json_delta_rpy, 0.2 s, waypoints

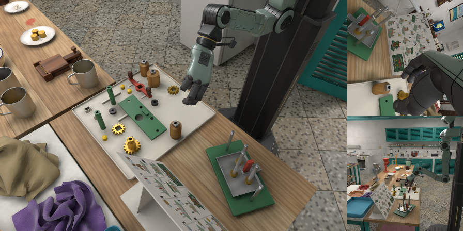R 504 48 208, 33 -22 -92, 62 78 3, 55, tips 20 19 149, 31 92 150, 8 94 150, -13 48 79. Base. Camera 885 490 823, -36 -50 -79, -81 58 0

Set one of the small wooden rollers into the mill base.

{"arm": {"position": {"x": 3.2, "y": -54.1, "z": -7.5}, "rotation": {"roll": 1.5, "pitch": 2.8, "yaw": -3.5}, "grip": 0.44, "thumb": {"thumb_x": 0.0, "thumb_y": 5.0, "thumb_z": 0.0}, "index": {"index_x": 0.0, "index_y": -3.0, "index_z": 0.0}, "middle": {"middle_x": 0.0, "middle_y": -3.0, "middle_z": 0.0}, "ring": {"ring_x": 0.0, "ring_y": 0.2, "ring_z": -0.7}}, "base": {"forward": -0.1, "left": 0.0, "turn_left": 0.0}}
